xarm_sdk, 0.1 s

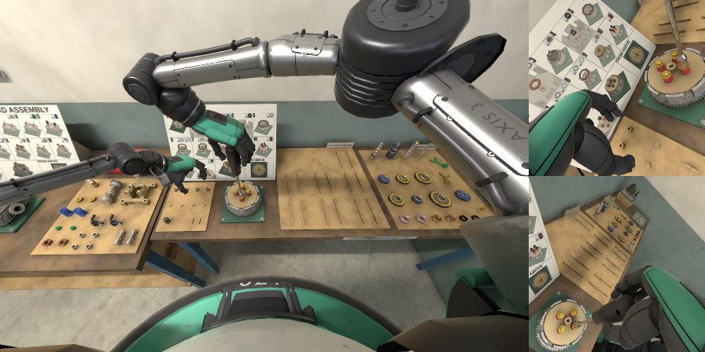R 407 60 276, -1 -1 -100, 4 -100 1, 37, tips 15 21 124, 21 73 126, 4 73 125, -12 73 122, -28 75 110. L 446 216 113, -2 0 -100, -80 60 1, 60, tips 15 -9 124, 23 -84 126, 6 -84 125, -10 -41 66, -21 -39 59. Base. Head -3 51. Camera 80 -3 595, 62 -3 -78, -5 -100 0
right.set_servo_cartesian([406.6, 59.8, 276.2, 179.5, 0.3, 2.4])
right.set_gripper_position(328)
right.move_thumb(15.1, 20.8, 124.4)
right.move_index(21.5, 72.8, 125.8)
right.move_middle(3.6, 72.9, 125.5)
right.move_ring(-12.4, 73.4, 121.9)
right.move_little(-27.7, 75.0, 109.5)
left.set_servo_cartesian([446.0, 216.3, 113.3, 179.4, -0.7, -126.8])
left.set_gripper_position(531)
left.move_thumb(14.9, -9.2, 124.4)
left.move_index(23.2, -84.3, 125.8)
left.move_middle(6.4, -84.1, 125.0)
left.move_ring(-9.6, -40.5, 65.6)
left.move_little(-21.5, -38.6, 59.4)
base.move(0.0, 0.0, 0.0)
head.move(-2.9, 50.9)

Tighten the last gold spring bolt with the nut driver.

right.set_servo_cartesian([407.2, 59.7, 275.8, 179.7, 0.9, 29.6])
right.set_gripper_position(403)
right.move_thumb(15.1, 16.6, 124.4)
right.move_index(21.5, 77.3, 125.8)
right.move_middle(3.6, 77.0, 125.5)
right.move_ring(-12.4, 78.1, 121.8)
right.move_little(-27.6, 79.8, 109.5)
left.set_servo_cartesian([446.0, 216.0, 113.5, 179.4, -0.7, -126.8])
left.set_gripper_position(532)
left.move_thumb(15.0, -8.8, 124.3)
left.move_index(23.2, -84.4, 125.7)
left.move_middle(6.4, -83.9, 125.1)
left.move_ring(-9.6, -40.3, 65.8)
left.move_little(-21.4, -39.1, 59.2)
base.move(0.1, 0.1, 0.0)
head.move(-3.0, 50.8)
